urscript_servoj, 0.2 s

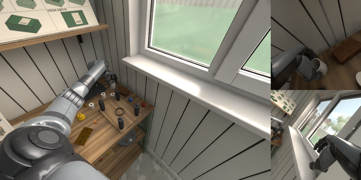R joints -33 63 77 118 132 -76 -28, 363 -441 445, 43 37 -82, 64 52 57, 44, tips 16 16 123, 26 76 124, 6 77 125, -13 40 66. L joints 36 52 -11 47 68 -57 -29, 654 569 48, 0 -2 -100, -99 13 0, 43, tips 17 -16 123, 26 -76 125, 6 -76 124, -13 -40 66. Torso joints 706. Base. Head 30 42. Camera 123 42 618, 64 37 -67, 50 -87 0
servoj([-0.5756, 1.1073, 1.3506, 2.0548, 2.3123, -1.3339, -0.4927]) # right
rq_move(138) # right
set_thumb([0.016, 0.016, 0.123]) # right
set_index([0.026, 0.076, 0.124]) # right
set_middle([0.006, 0.077, 0.125]) # right
set_ring([-0.013, 0.040, 0.066]) # right
servoj([0.6359, 0.9008, -0.1889, 0.8209, 1.1937, -0.9904, -0.5065]) # left
rq_move(140) # left
set_thumb([0.017, -0.016, 0.123]) # left
set_index([0.026, -0.076, 0.125]) # left
set_middle([0.006, -0.076, 0.124]) # left
set_ring([-0.013, -0.040, 0.066]) # left
set_torso([0.706])
set_base([0.000, 0.000, 0.0000])
set_head([0.5224, 0.7326])

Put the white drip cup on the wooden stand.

set_index([0.027, 0.077, 0.124]) # right
set_middle([0.006, 0.078, 0.124]) # right
set_ring([-0.013, 0.041, 0.066]) # right
servoj([0.6355, 0.9010, -0.1887, 0.8215, 1.1937, -0.9905, -0.5057]) # left
rq_move(183) # left
set_thumb([0.019, -0.047, 0.116]) # left
set_index([0.025, -0.060, 0.122]) # left
set_middle([0.006, -0.062, 0.120]) # left
set_ring([-0.013, -0.040, 0.064]) # left
set_base([0.000, 0.000, 0.0002])
